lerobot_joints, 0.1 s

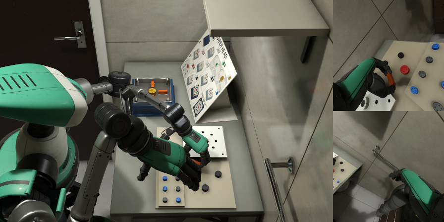R joints 137 52 -64 87 -91 116 -145, 439 -272 485, 0 0 -100, 100 0 0, 96, tips 15 -12 123, 21 106 124, 4 106 125, -13 107 122, -28 104 102. L joints 67 49 -58 108 57 -67 24, 554 121 45, 2 -1 -100, -87 49 -2, 34, tips 15 -22 124, 24 -71 125, 6 -72 125, -10 -41 57, -22 -41 51. Torso joints 206. Base. Camera 427 -762 1154, 1 72 -69, 100 -1 1
{"right_j1.pos": 136.7, "right_j2.pos": 51.8, "right_j3.pos": -64.4, "right_j4.pos": 87.3, "right_j5.pos": -91.1, "right_j6.pos": 115.6, "right_j7.pos": -144.7, "right_grip.pos": 100, "right_thumb_x.pos": 14.9, "right_thumb_y.pos": -12.0, "right_thumb_z.pos": 123.1, "right_index_x.pos": 21.1, "right_index_y.pos": 105.6, "right_index_z.pos": 124.2, "right_middle_x.pos": 3.9, "right_middle_y.pos": 106.3, "right_middle_z.pos": 125.3, "right_ring_x.pos": -12.5, "right_ring_y.pos": 106.7, "right_ring_z.pos": 121.6, "right_little_x.pos": -28.2, "right_little_y.pos": 104.4, "right_little_z.pos": 102.2, "left_j1.pos": 67.4, "left_j2.pos": 48.7, "left_j3.pos": -58.4, "left_j4.pos": 108.2, "left_j5.pos": 57.2, "left_j6.pos": -66.5, "left_j7.pos": 23.6, "left_grip.pos": 36, "left_thumb_x.pos": 15.3, "left_thumb_y.pos": -22.0, "left_thumb_z.pos": 124.1, "left_index_x.pos": 23.8, "left_index_y.pos": -71.3, "left_index_z.pos": 125.4, "left_middle_x.pos": 6.2, "left_middle_y.pos": -71.6, "left_middle_z.pos": 125.1, "left_ring_x.pos": -10.1, "left_ring_y.pos": -41.4, "left_ring_z.pos": 56.6, "left_little_x.pos": -21.7, "left_little_y.pos": -41.2, "left_little_z.pos": 51.5, "t1.pos": 205.9, "forward.pos": 0.0, "left.pos": 0.0, "turn_left.pos": 0.0}

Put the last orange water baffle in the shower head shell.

{"right_j1.pos": 136.7, "right_j2.pos": 51.8, "right_j3.pos": -64.4, "right_j4.pos": 87.3, "right_j5.pos": -91.1, "right_j6.pos": 115.6, "right_j7.pos": -144.7, "right_grip.pos": 100, "right_thumb_x.pos": 14.9, "right_thumb_y.pos": -12.0, "right_thumb_z.pos": 123.1, "right_index_x.pos": 21.1, "right_index_y.pos": 105.6, "right_index_z.pos": 124.3, "right_middle_x.pos": 3.9, "right_middle_y.pos": 106.3, "right_middle_z.pos": 125.3, "right_ring_x.pos": -12.6, "right_ring_y.pos": 106.7, "right_ring_z.pos": 121.6, "right_little_x.pos": -28.2, "right_little_y.pos": 104.3, "right_little_z.pos": 102.2, "left_j1.pos": 67.6, "left_j2.pos": 48.3, "left_j3.pos": -58.0, "left_j4.pos": 105.0, "left_j5.pos": 64.8, "left_j6.pos": -64.1, "left_j7.pos": 11.2, "left_grip.pos": 21, "left_thumb_x.pos": 16.2, "left_thumb_y.pos": -36.2, "left_thumb_z.pos": 121.7, "left_index_x.pos": 22.7, "left_index_y.pos": -63.8, "left_index_z.pos": 123.3, "left_middle_x.pos": 6.2, "left_middle_y.pos": -65.0, "left_middle_z.pos": 123.4, "left_ring_x.pos": -10.1, "left_ring_y.pos": -43.4, "left_ring_z.pos": 55.6, "left_little_x.pos": -21.0, "left_little_y.pos": -40.5, "left_little_z.pos": 52.1, "t1.pos": 205.9, "forward.pos": -0.1, "left.pos": 0.0, "turn_left.pos": 0.0}
